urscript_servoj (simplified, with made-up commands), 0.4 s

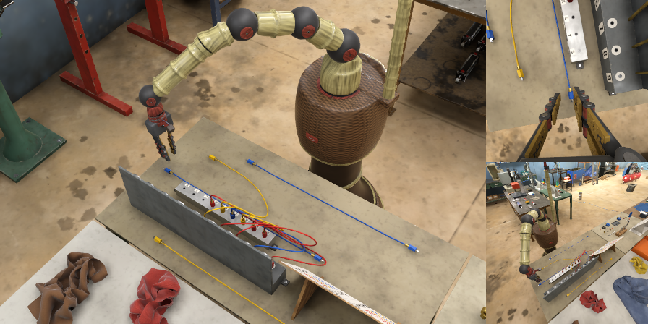R joints 29 48 18 60 9 58 58, 691 -324 125, 0 14 -99, 100 -4 0, 28. Torso joints 277. Base. Camera 1509 977 1792, -44 -48 -76, -69 72 -6
servoj([0.5045, 0.8359, 0.3081, 1.0521, 0.1485, 1.0091, 1.0185])
rq_move(201)
set_torso([0.277])
set_base([0.000, 0.000, 0.0000])

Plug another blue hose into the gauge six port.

servoj([0.4583, 0.8790, 0.3464, 1.0381, -0.1061, 0.8205, 1.0640])
set_base([0.000, 0.000, 0.0004])
